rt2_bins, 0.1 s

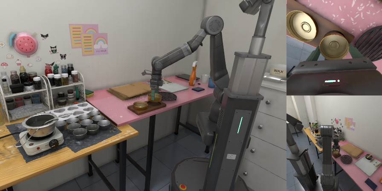R 79 447 851, 0 0 -100, 98 -21 0, 91. Base. Camera -1077 441 1292, 93 7 -36, 9 -99 5

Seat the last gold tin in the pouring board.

0 128 128 127 128 128 128 55 128 128 128
